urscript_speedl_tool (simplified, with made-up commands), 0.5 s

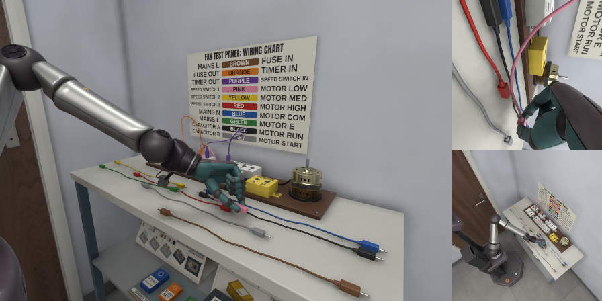R 31 261 488, 58 62 -53, 68 0 73, 1, tips 15 35 124, 16 57 126, 6 44 68, -10 40 60, -21 40 55. Base. Camera 302, 0 25 97, 100 0 0

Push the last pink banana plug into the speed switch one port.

speedl(in_tool([0.001, 0.005, -0.005, 0.00, 0.05, 0.00]), a=5)
rq_move(255)
set_thumb([0.000, 0.000, 0.000])
set_index([0.000, 0.000, 0.000])
set_middle([0.000, 0.002, -0.008])
set_ring([0.000, 0.003, -0.007])
set_little([-0.002, 0.003, -0.008])
set_base([0.000, 0.000, 0.000])
